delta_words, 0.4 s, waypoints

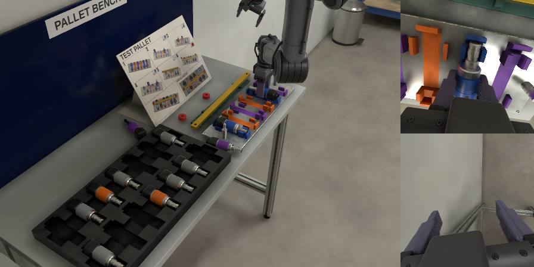R 231 799 1887, -17 90 39, 87 33 -37, 94. L 254 908 1408, 0 100 0, 55 0 84, 38. Base. Camera 948, 0 63 78, 100 0 0

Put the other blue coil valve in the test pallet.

R right 1 away 1 tipnear 1 L down 6 tipleft 1 close 38 B500500500
